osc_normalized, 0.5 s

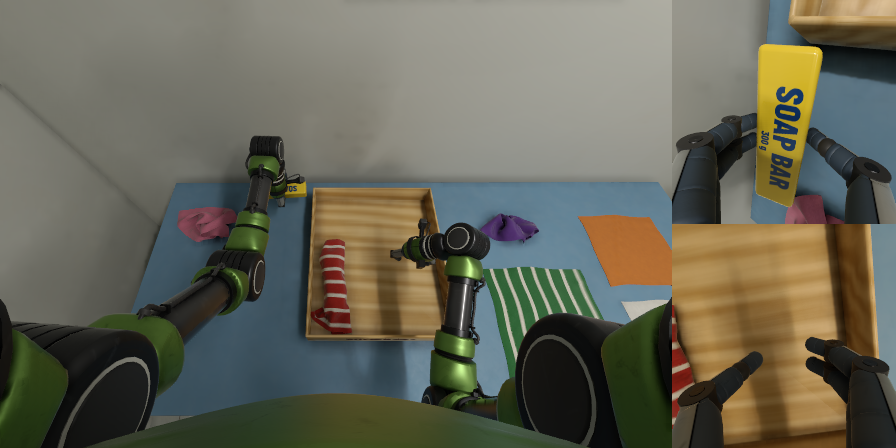R 421 -218 110, 21 -1 -98, -8 -100 0, 45, tips 0 -31 145, 12 31 147, -12 31 146. L 680 183 99, 46 3 -89, -88 -7 -47, 46, tips 0 31 145, 12 -33 146, -12 -33 146. Base. Head 0 60. Camera 101 0 880, 49 0 -87, 0 -100 0

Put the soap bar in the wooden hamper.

[0.000, 0.000, 0.000, 0.000, 0.000, 0.000, 0.29, 0.000, 0.000, 0.000, 0.000, 0.000, 0.000, 0.000, 0.000, 0.000, -0.048, -0.055, 0.049, 0.008, -0.068, -0.006, 0.50, 0.000, 0.000, 0.000, 0.000, 0.000, 0.000, 0.000, 0.000, 0.000, 0.000, 0.000, 0.000, 0.000, 0.000]
